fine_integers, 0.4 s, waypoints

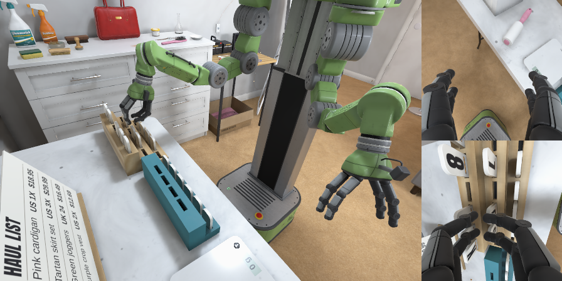R 620 -246 139, 32 -3 -95, -94 9 -32, 9, tips 18 -31 147, 18 -7 134, -18 -7 135, -18 -31 147. L 421 490 187, 37 31 -88, 74 -67 8, 126, tips 18 74 147, 18 -74 147, -18 -74 147, -18 74 147. Base. Camera 895 496 611, -54 -59 -60, -77 64 6
62028,-24607,13909,-19442,21488,-3542,856,1845,-3120,14659,1842,-664,13420,-1842,-736,13490,-1842,-3093,14681,42116,48954,18706,-26594,-12152,-7152,12610,1842,7401,14657,1842,-7408,14653,-1842,-7408,14653,-1842,7408,14653,0,0,0

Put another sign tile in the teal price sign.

62129,-24641,9032,-19429,21474,-3563,885,1845,-3121,14654,1842,-685,13403,-1842,-724,13503,-1842,-3106,14677,42116,48944,18714,-26589,-12148,-7153,12610,1842,7401,14657,1842,-7409,14653,-1842,-7409,14653,-1842,7409,14653,0,10,1
